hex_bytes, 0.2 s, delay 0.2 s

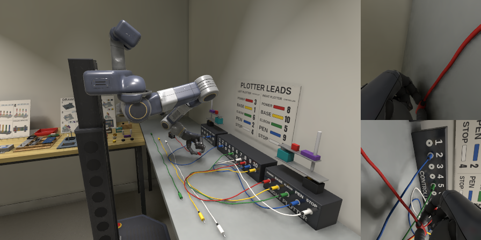R 95 427 863, 29 72 -63, 92 -3 39, 1, tips 18 35 106, 19 57 108, 7 45 63, -10 43 56, -22 42 51. L -73 485 1586, -13 77 62, -97 4 -25, 0, tips 17 -35 106, 19 -58 108, 6 -43 69, -10 -40 61, -21 -40 55. Base. Camera 486, 0 27 96, 100 1 0

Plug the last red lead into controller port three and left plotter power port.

800800800800800800FFF8008008008008008008008008008008008008008008007A37847738077B57FAFFF7F18558377EA7B683C8018007E88027F57DD7FE7F87F0800800800
